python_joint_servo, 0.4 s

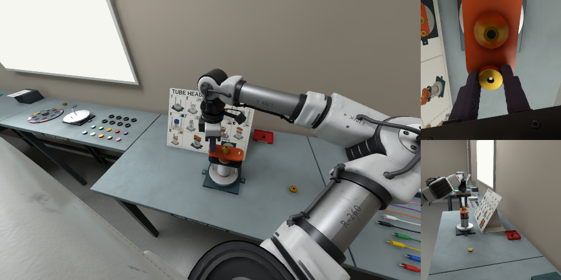R joints 33 112 -73 119 -63 93 152, 567 205 182, 0 0 -100, -88 -47 0, 27. Torso joints 598. Base. Camera 243 40 546, 65 35 -68, 47 -88 0
arm.servo_j([0.584, 1.954, -1.282, 2.083, -1.099, 1.618, 2.646])
arm.gripper.move(0.027)
torso.move(0.598)
base.move(0.000, 0.000, 0.000)

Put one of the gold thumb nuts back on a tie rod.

arm.servo_j([0.571, 1.914, -1.265, 2.084, -1.124, 1.653, 2.421])
arm.gripper.move(0.042)
